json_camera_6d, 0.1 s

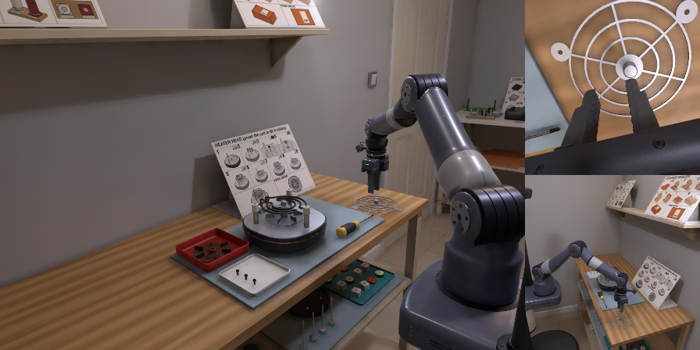R 410 49 1378, 4 95 32, 71 -25 66, 30. Base. Camera 571, -5 -95 -31
{"arm": {"position": [0.410, 0.049, 1.378], "rotation": [-0.701, -0.198, 0.685, 0.711, -0.252, 0.656], "gripper": 0.030}, "base": [0.000, 0.000, 0.000]}

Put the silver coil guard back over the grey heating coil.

{"arm": {"position": [0.425, 0.049, 1.393], "rotation": [-0.701, -0.199, 0.685, 0.712, -0.257, 0.654], "gripper": 0.030}, "base": [0.000, 0.000, 0.000]}
